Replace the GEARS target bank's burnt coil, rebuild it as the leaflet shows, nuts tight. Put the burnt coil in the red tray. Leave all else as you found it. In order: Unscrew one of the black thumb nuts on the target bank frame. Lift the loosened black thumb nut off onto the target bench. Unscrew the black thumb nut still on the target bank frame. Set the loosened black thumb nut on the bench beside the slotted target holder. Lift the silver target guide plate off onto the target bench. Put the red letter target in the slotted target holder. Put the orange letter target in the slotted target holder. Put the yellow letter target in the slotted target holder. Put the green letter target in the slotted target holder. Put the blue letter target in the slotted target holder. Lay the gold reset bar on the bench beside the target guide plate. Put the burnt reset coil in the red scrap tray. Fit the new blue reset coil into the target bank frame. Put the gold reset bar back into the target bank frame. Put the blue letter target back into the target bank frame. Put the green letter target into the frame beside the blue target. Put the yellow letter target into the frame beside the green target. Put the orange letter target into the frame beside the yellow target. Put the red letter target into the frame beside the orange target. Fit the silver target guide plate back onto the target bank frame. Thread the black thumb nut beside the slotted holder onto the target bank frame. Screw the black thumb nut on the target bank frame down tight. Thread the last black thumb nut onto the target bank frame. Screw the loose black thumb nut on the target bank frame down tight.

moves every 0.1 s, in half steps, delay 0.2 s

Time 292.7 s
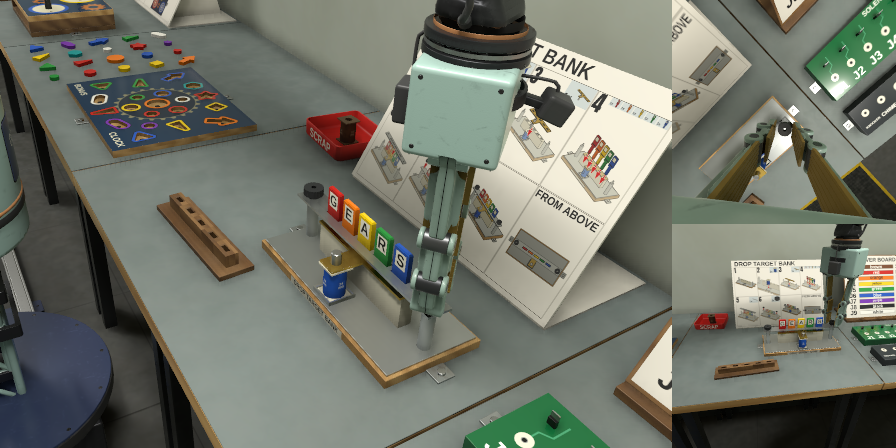C533 R532606377500600500466500406032e447459430

R500496500500472500500
R500498500500438500500
R500500500500418500500
R500500500500414500500
R500500500500414500500
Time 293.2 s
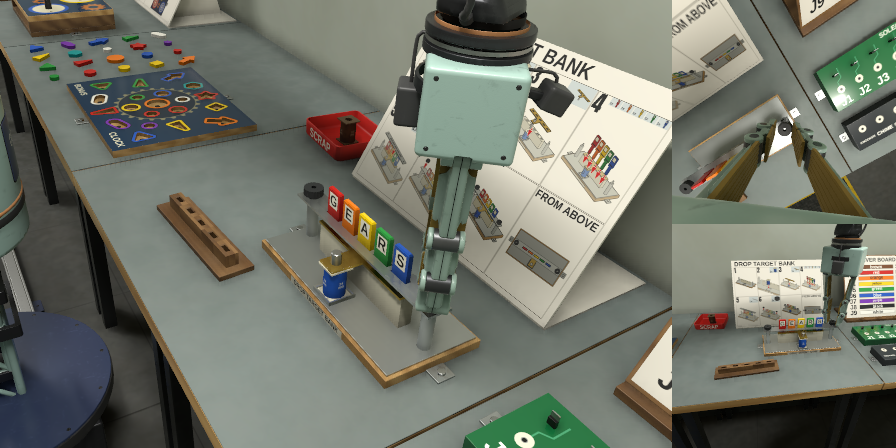C533 R532605377500600500493500400032e447459430

R500500500500414500500
R500500500500414500500
R500500500500414500500
R499500498500414500500
R499500498500414500500
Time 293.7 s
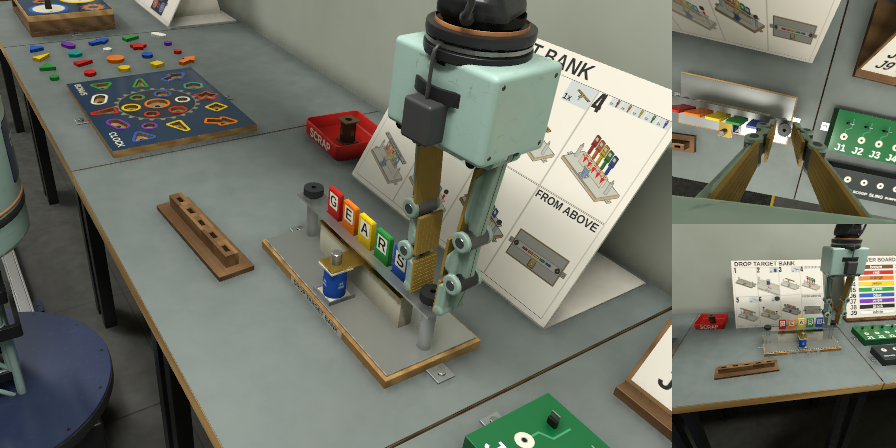C533 R532605377500600500565500424032e447459430

R500500500500414500500
R500500500500414500500
R500500500500414500500
R500500500500414500500
R500500500500414500500
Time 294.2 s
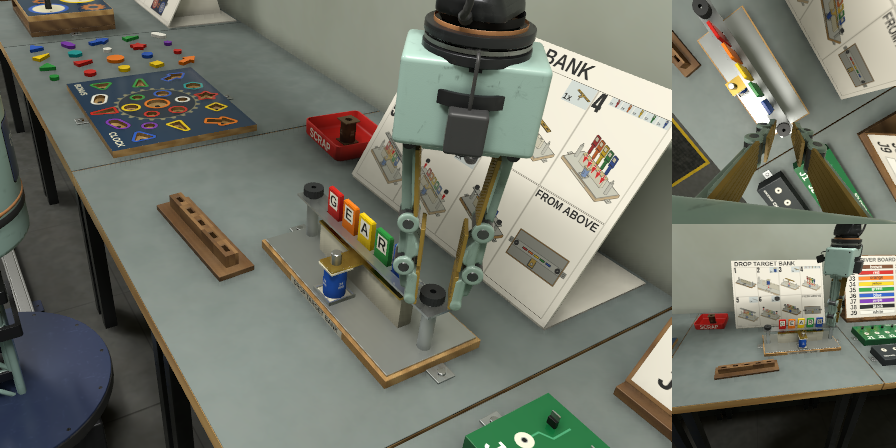C533 R532605377500600500600500491032e446459430

R500500500500414500500
R500500500500414500500
R500500500500414500500
R500500500501414502500
R500500500501414502500
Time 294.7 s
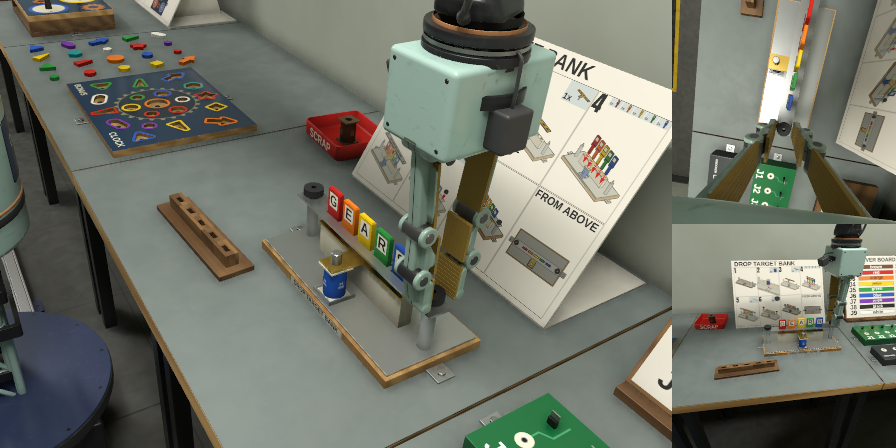C533 R532605377500600500577500564032e446459430

R500500500500414500500
R500500500500414500500
R500500500500414500500
R500500500500414500500
R500500500500414500500
